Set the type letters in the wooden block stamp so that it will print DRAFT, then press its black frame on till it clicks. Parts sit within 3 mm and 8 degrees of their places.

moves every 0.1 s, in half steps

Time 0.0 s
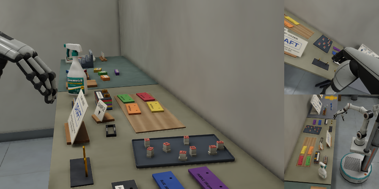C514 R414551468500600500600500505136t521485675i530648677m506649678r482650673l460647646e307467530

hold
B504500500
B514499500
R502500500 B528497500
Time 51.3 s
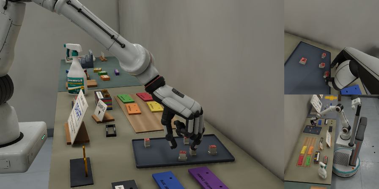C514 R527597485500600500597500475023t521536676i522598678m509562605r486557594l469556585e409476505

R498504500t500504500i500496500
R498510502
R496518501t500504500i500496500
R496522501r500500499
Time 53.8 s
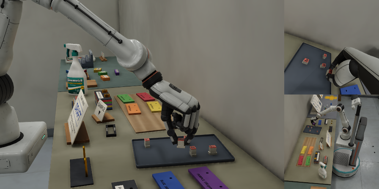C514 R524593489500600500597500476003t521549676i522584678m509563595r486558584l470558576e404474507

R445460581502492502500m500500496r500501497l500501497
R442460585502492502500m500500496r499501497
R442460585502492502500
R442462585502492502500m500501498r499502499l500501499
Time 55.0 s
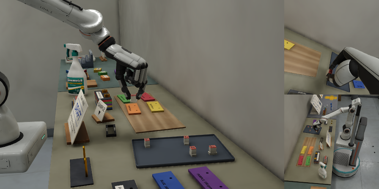C514 R488572543501600499600499491004t521549676i522584678m510564589r486561579l469560572e363468510

R437498593502494502500
R437500591
R437502591503494504500
R439502591503494504500
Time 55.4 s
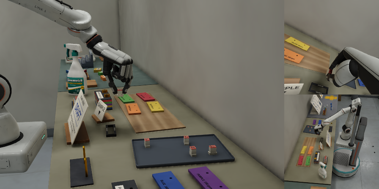C514 R473571565501600499600499495004t521549676i522584678m510564589r486561579l469560572e361468506

R439500593502494502500
R439500591502494502500
R439502591501494504500
R439506591501494504500
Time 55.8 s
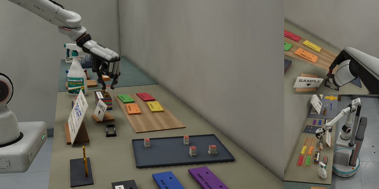C514 R461571582501600499600499498004t521549676i522584678m510564589r486561579l469560572e366468506

R439508591502494502500
R437512591502494502500
R440516589502492502500
R439520591504492503500
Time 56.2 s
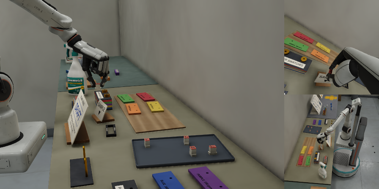C514 R446574604501600499600499503004t521549676i522584678m510564589r486561579l469560572e372467514

R440524589502492502500
R442526587502492502500
R442528585502492502500
R442530585502490502500
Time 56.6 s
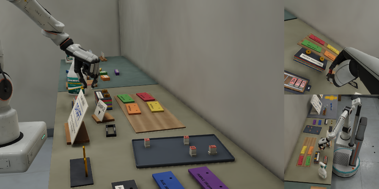C514 R433579624501600499600499509004t521549676i522584678m510564589r486561579l469560572e375468527

R440530587502490502500
R440528587504492503500
R447526580504492503500
R455524569502492502500
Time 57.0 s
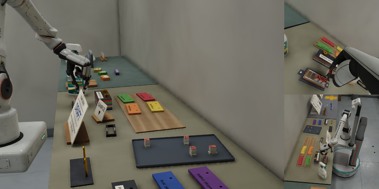C514 R420585642501600499599499515004t521549676i522584678m510564589r486561579l469560572e376472542

R468522546t503512496
R483520524
R495514507
hold
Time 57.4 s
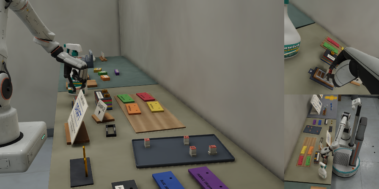C514 R416590649500600499599500517004t523549676i522584678m510564589r486561579l469560572e375475549

Rt501512497
hold
hold
hold
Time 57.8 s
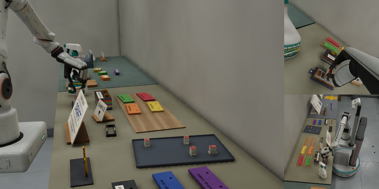C514 R416590649500600500599500517004t523549676i522584678m510564589r486561579l469560572e375475549

hold
R502500498
hold
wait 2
R492500501511496510500
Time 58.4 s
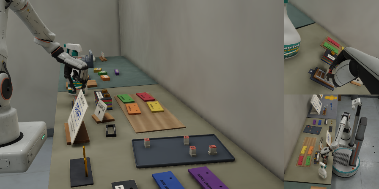C514 R416590649500600500599500517004t523549676i522584678m510564589r486561579l469560572e375475549

R485504504520494517500
R492512497525496522500t500512497i502488496
R501520492525500522500
R505520491520500517500
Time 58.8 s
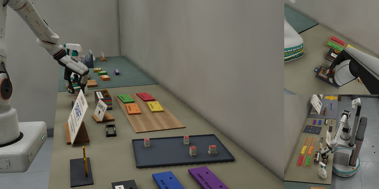C514 R414593650485598516597511520004t522549676i523584678m510564589r486561579l469560572e377472542

R505516493511500510500
R503512496500500500500
R502510498493500493500
R500508502484500486500
